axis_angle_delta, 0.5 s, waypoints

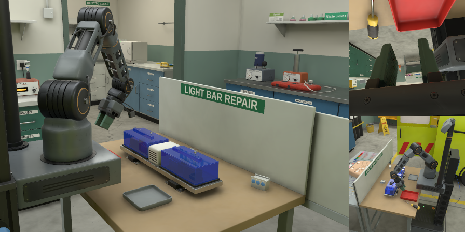R 299 301 151, -54 -7 -84, 12 -99 1, 32. Base. Camera -241 -951 513, 57 79 -23, 81 -58 2

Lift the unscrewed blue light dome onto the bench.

position: 8.7 -4.4 0.0; rotation: -0.13 -0.32 -0.94 60.9
base: 0.1 0.0 0.0
